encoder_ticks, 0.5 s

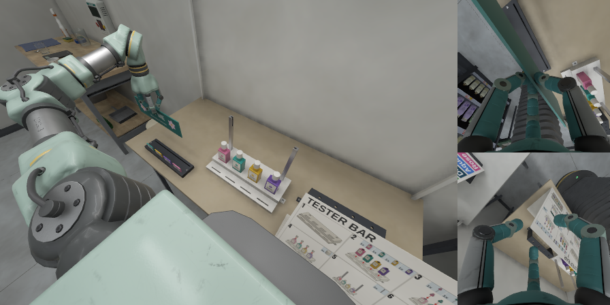R joints 132 83 -108 114 -131 142 48, 335 -458 1218, -1 0 -100, -34 94 0, 61, tips 0 -28 147, 38 22 146, -38 22 147. L joints 108 90 -100 84 -134 124 -49, 337 643 1117, -3 0 -100, 100 1 -3, 0, tips 0 8 146, 5 -5 146, -5 -5 146. Torso joints 485. Base. Head 38 50. Camera 84 49 1517, 50 40 -76, 62 -78 0
3553,2991,822,3348,561,3667,2589,61,0,-28,147,38,22,146,-38,22,147,3282,3071,910,3000,518,3458,1489,0,0,8,146,5,-5,146,-5,-5,146,485,0,0,2048,2485,2614

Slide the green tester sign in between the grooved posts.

3553,2991,822,3349,562,3667,2589,61,0,-28,147,38,22,146,-37,21,147,3334,3008,961,3051,429,3639,1479,32,0,-18,128,-24,14,118,25,14,117,485,0,0,2048,2484,2614
